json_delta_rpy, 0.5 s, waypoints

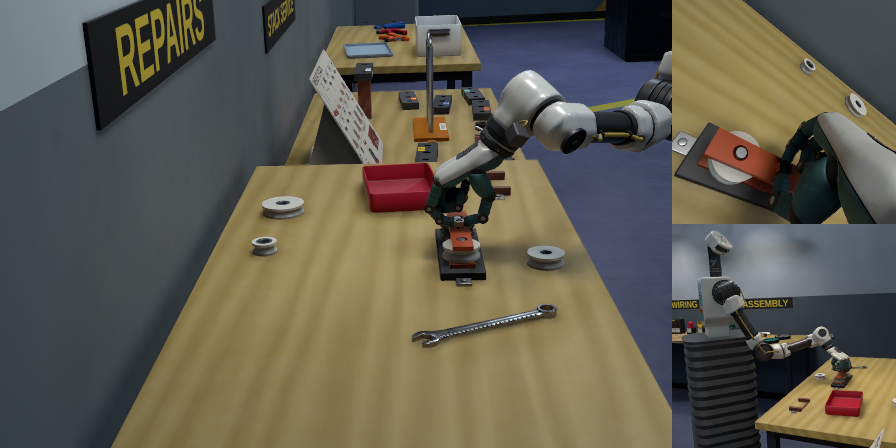R 525 -346 47, 0 0 -100, 61 -79 0, 4, tips 18 32 106, 19 60 108, 6 43 71, -10 40 63, -21 39 57. Base. Camera 1541 541 534, -62 -71 -33, -75 66 -4

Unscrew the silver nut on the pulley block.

{"arm": {"position": {"x": 2.8, "y": 0.2, "z": 0.0}, "rotation": {"roll": -0.4, "pitch": -0.2, "yaw": 61.7}, "grip": 0.00, "thumb": {"thumb_x": 0.9, "thumb_y": 8.6, "thumb_z": -3.1}, "index": {"index_x": 1.1, "index_y": -10.4, "index_z": -5.0}, "middle": {"middle_x": 0.0, "middle_y": 0.1, "middle_z": -5.5}, "ring": {"ring_x": 0.0, "ring_y": 0.0, "ring_z": -3.9}, "little": {"little_x": 0.0, "little_y": 0.6, "little_z": -3.7}}, "base": {"forward": 0.1, "left": 0.0, "turn_left": 0.0}}
